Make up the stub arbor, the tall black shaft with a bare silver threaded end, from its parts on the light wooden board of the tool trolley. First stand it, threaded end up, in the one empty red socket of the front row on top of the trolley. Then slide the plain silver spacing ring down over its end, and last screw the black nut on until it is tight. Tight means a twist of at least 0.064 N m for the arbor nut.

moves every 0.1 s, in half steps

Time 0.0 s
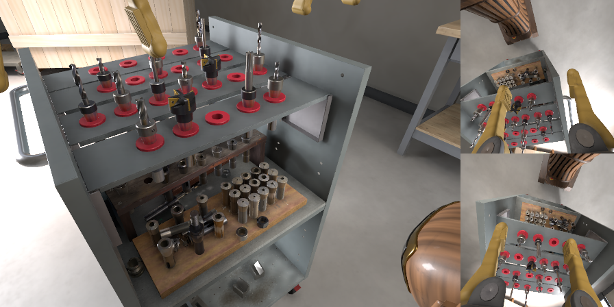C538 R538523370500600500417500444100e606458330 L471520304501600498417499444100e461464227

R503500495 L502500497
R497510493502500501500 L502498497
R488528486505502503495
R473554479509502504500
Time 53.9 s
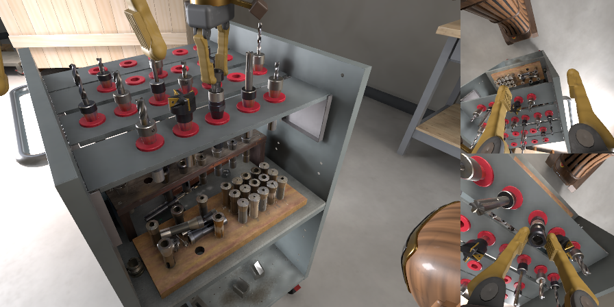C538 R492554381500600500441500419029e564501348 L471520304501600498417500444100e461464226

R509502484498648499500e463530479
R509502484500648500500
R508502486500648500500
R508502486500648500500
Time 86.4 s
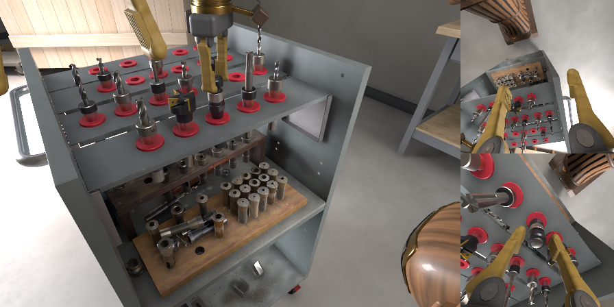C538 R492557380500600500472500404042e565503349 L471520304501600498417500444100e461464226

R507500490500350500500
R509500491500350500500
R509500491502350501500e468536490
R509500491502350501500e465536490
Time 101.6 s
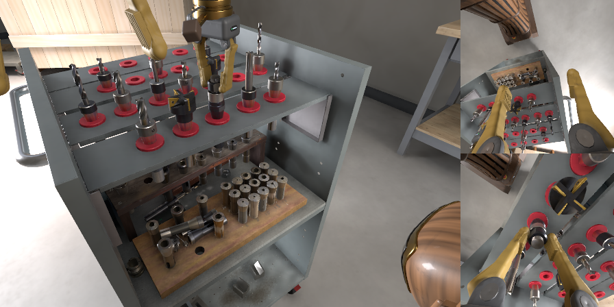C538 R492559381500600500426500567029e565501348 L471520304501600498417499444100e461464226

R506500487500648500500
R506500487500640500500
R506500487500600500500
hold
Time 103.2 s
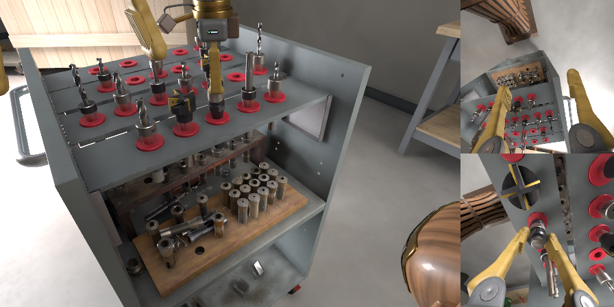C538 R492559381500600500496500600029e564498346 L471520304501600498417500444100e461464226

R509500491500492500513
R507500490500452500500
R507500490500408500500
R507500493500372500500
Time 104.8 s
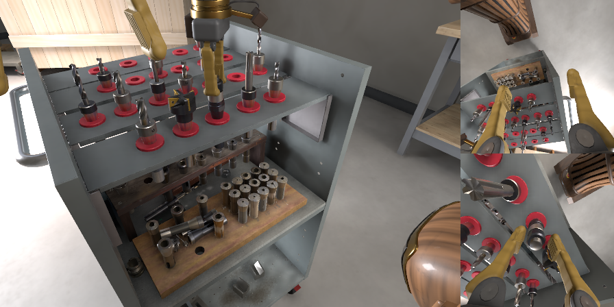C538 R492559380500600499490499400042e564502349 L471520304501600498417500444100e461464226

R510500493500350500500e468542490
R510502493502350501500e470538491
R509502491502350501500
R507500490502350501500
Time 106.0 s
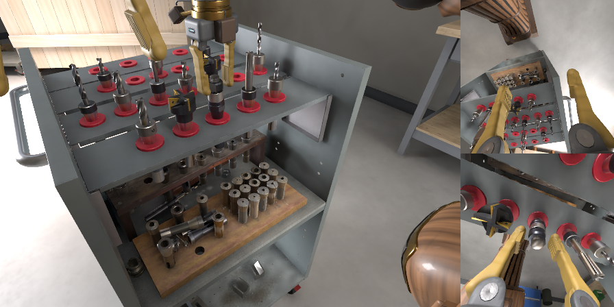C538 R492559380500600500576500565042e565507351 L471520304501600498417500444100e461464226

hold
hold
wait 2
R507500493
R506502495
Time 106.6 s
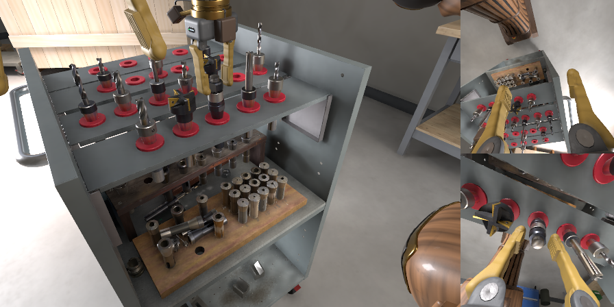C538 R492559380500600500575500566042e565506351 L471520304501600498417500444100e461464226

hold
hold
hold
hold
R510500490500550500478
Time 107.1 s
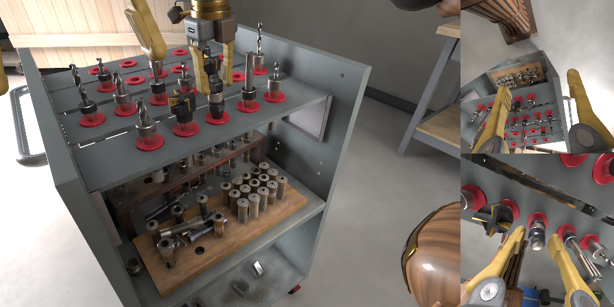C538 R492559381500600500575500566042e564507350 L471520304501600498417500444100e461464226

R509500491500600500500
R509500491500638500500
R509500491502646501500e466522483
R509500491501648498500e466524478
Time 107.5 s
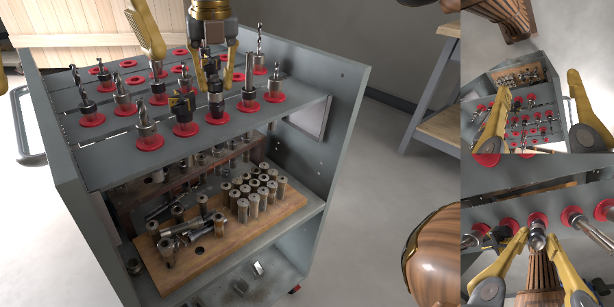C538 R492559381500600499600500504030e565505350 L471520304501600498417500444100e461464226

R510500490501648498500e464526482
R510500490501650498500e463522479
R510500490501650498500e463522479
R510500490501648498500e463522479
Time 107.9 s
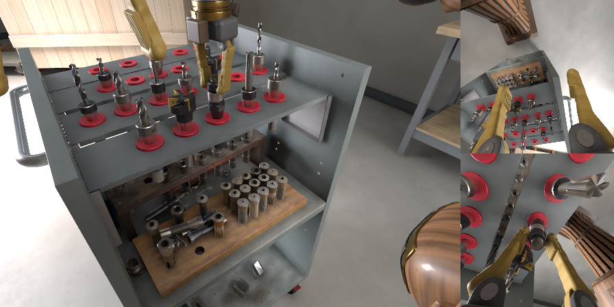C538 R492559381500600500566500425030e565505350 L471520304501600498417500444100e461464226

R510500490500648500500e464522482
R511500488500648500500
R509500487500650500500
R509500487498648499500
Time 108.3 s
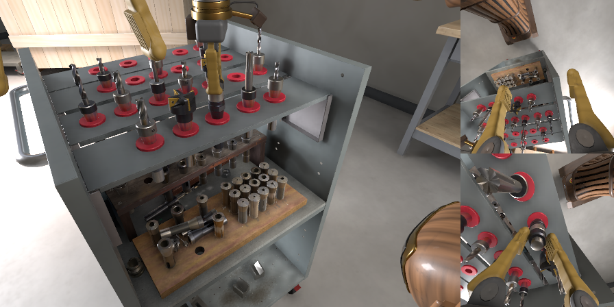C538 R492559381499600500482500402030e565503349 L471520304501600498417500444100e461464226

R509500487498648499500e460528481
R508500489498648499500e461530479
R506500487500650500500e464532482
R506500487500650500500
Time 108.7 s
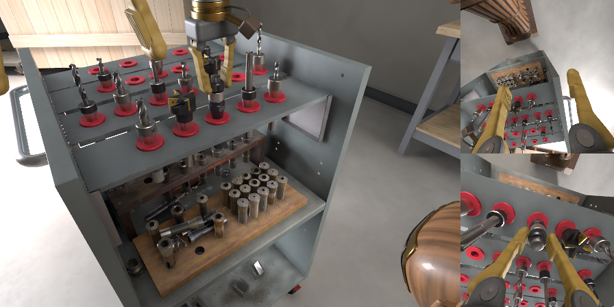C538 R492559381501600500412500452030e564502348 L471520304501600498417500444100e461464226

R506500487500650500500
R506500487499648502500
R508500489500648503500
R507500490502648501500e468530487
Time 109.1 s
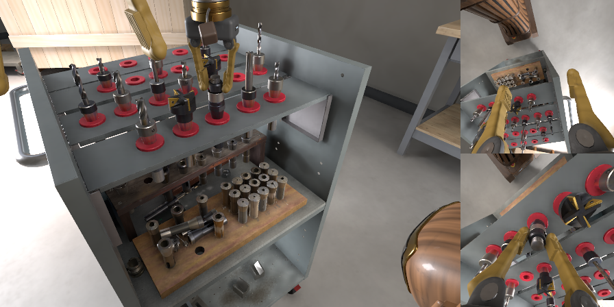C538 R492560381500600500408501539030e564500347 L471520304501600498417500444100e461464226

R507500490500650500500e466534486
R507500490500650500500e463536486
R507500490500642500500e463532483
R509500491500600500500e464534484
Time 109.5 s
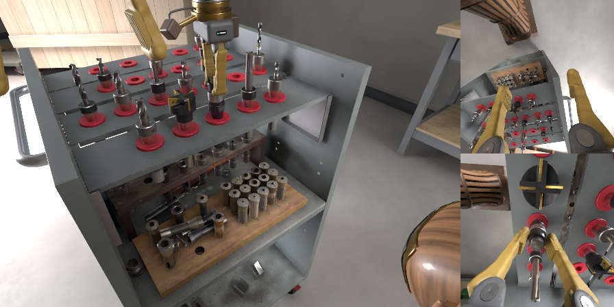C538 R492560381500600500472500596030e563499347 L471520304501600498417500444100e461464226

R509500491500552500500e465536487
Re465540490
hold
hold
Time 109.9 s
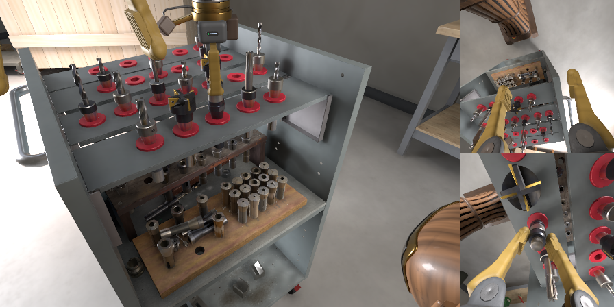C538 R492560381500600499495501600030e563499346 L471520304501600498417500444100e461464226

R509500491500450500512
R509500491500400500500
R509500491500362500500
R509500491502352501500
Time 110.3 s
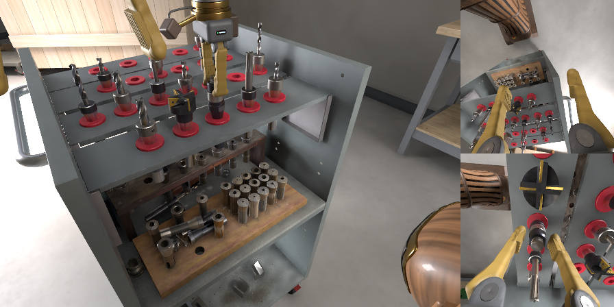C538 R492559381500600499452501587042e563500346 L471520304501600498417500444100e461464226

R509502491502350501500e472548497
R510502490500350500500e471550496
R510502493501350498500e469550495
R510502493501350498500
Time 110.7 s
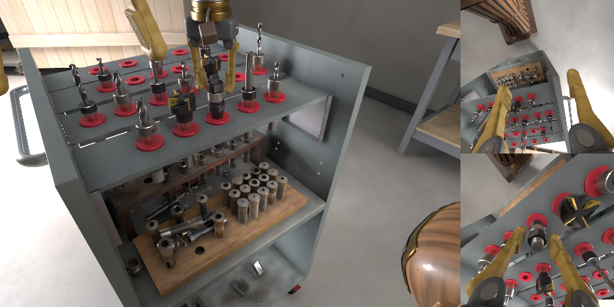C538 R492559381500600500401500517042e564501348 L471520304501600498417500444100e461464226

R509502491500350500500
R510502490500350500500
R509500491500350500500
R509500491500348500500
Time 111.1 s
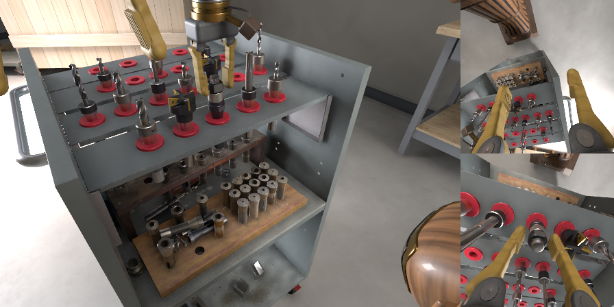C538 R492560381500600500425500434042e564502349 L471520304501600498417500444100e461464226

R509500491500350500500e464544489
R507500490500358500500e465544487
R509502491500400500500
hold
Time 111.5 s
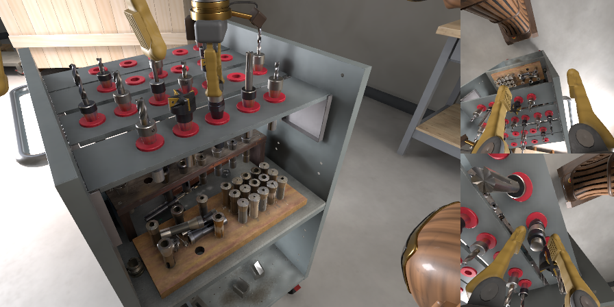C538 R492559381500600499498499400042e564504349 L471520304501600498417500444100e461464226

R509500491502484501500
hold
hold
hold
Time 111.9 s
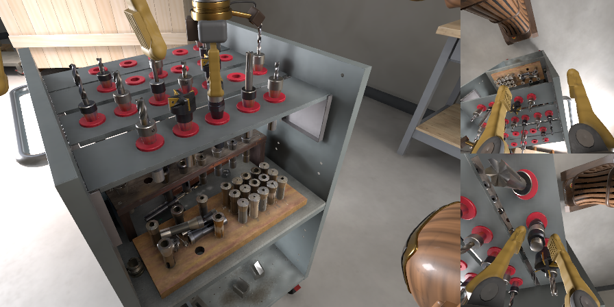C538 R492559380500600500505500400042e565504350 L471520304501600498417500444100e461464226

R507500493500550500478
R507502493500594500500
R507500493501610498500
R509500491501594498500
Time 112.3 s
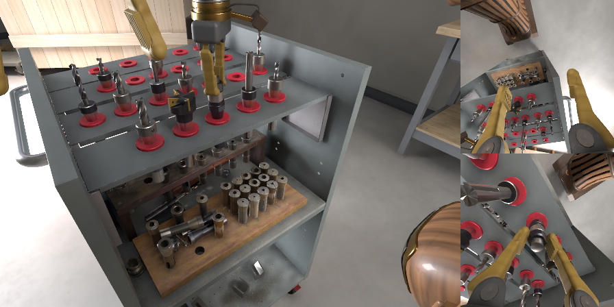C538 R492560381500600500465500406030e564503349 L471520304501600498417500444100e461464226

R509500491500578500500e463534486
R509500491500570500500
R509500491500568500500
R509500491500568500500
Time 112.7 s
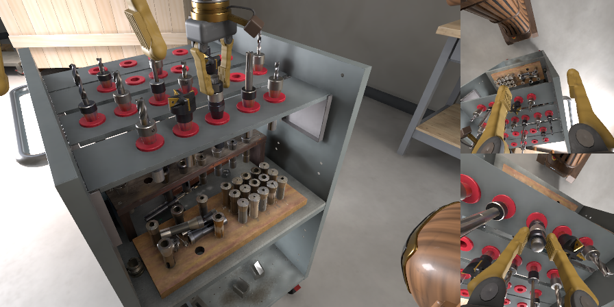C538 R492560381500600500427500431029e564503349 L471520304501600498417500444100e461464226

R509500491500568500500
R510500490501566498500
R510500490501552498500
R510500490501538498500
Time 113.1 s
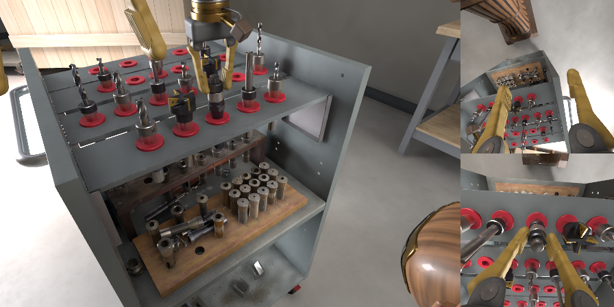C538 R492560381500600500407500464029e564502348 L471520304501600498417500444100e461464226

R509500491500482500500 L502500497
hold
hold
hold
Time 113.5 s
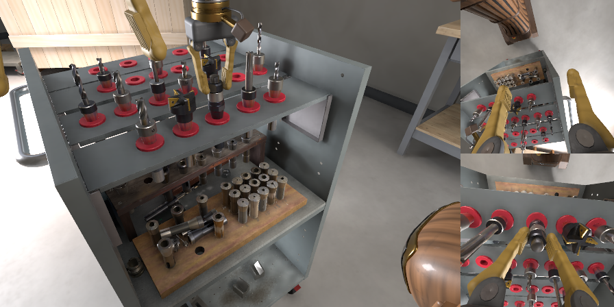C538 R492560381500600499409500458029e564502348 L471520304501600498417500444100e461464226

hold
R509500491502524501500
R509500491503546500500
R509500491503546500500
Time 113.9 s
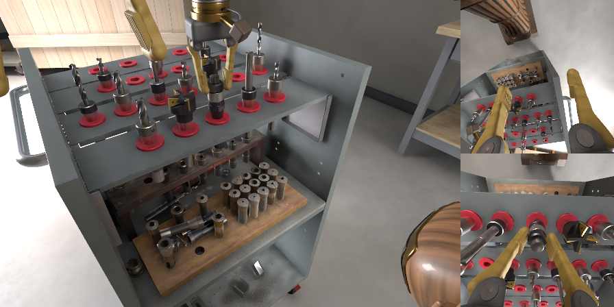C538 R492560381500600500405500468029e564501348 L471520304501600498417500444100e461464226

hold
hold
hold
hold
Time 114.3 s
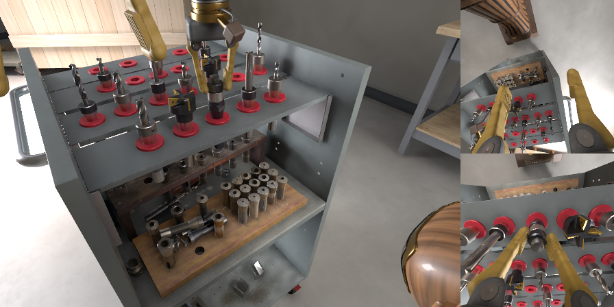C538 R492560381500600501402500478029e564501348 L471520304501600498417500444100e461464226

R509500491500502500523
hold
hold
hold
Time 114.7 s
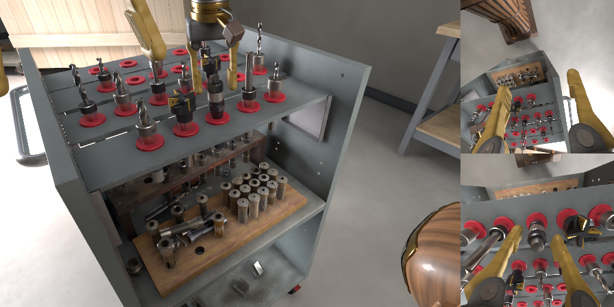C538 R492560381500600500402500479052e564501348 L471520304501600498417500444100e461464226

R510492493
R510474493
R513448489500500500507
R516426484
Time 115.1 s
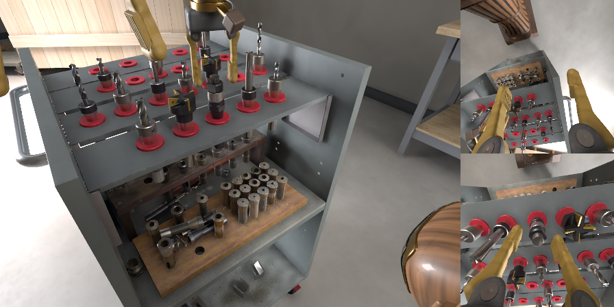C538 R492554381500600500402500479058e564499347 L471520304501600498417500444100e461464226

R527420475e489494487
R546432464
R563452449500500500500
R572468443
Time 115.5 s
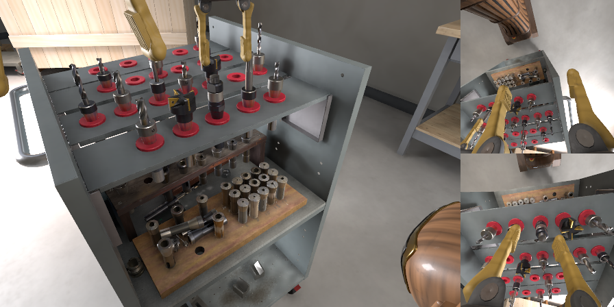C538 R499543375500600501402500479059e572491348 L471520304501600498417500444100e461464226

R572476441
R563482449500500500500
R548488460
R529494476
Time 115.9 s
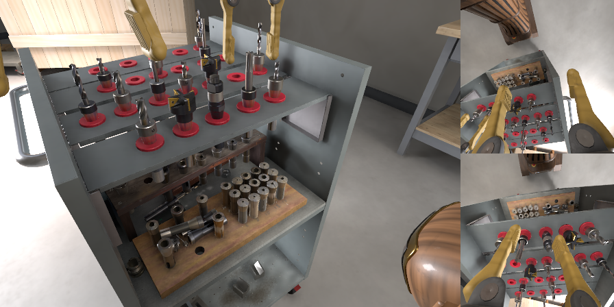C538 R509540367499600501402499479059e585483350 L471520304501600498417500444100e461464226

hold
hold
R503498495
hold
hold
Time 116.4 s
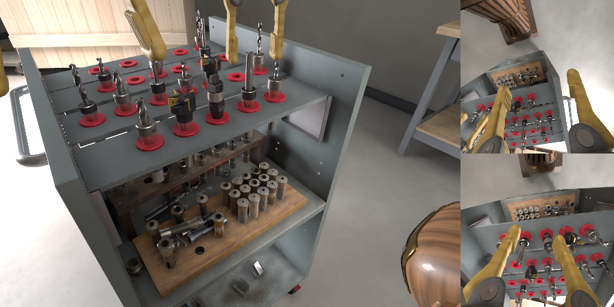C538 R510540367499600501402500479059e587482350 L471520304501600498417500444100e461464226

hold
hold
hold
hold
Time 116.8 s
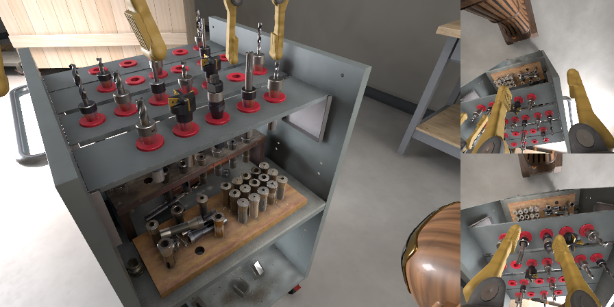C538 R510540367500600500402500479059e587482350 L471520304501600498417500444100e461464226

hold
hold
hold
hold
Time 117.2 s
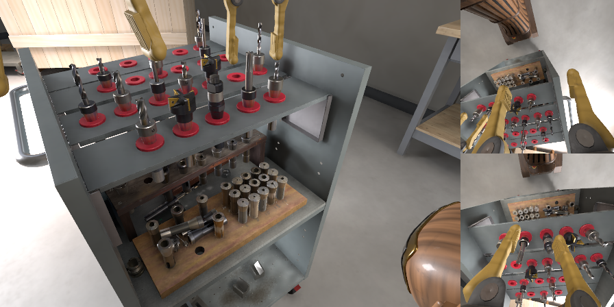C538 R510540367500600500402500479059e587482350 L471520304501600498417500444100e461464226

done
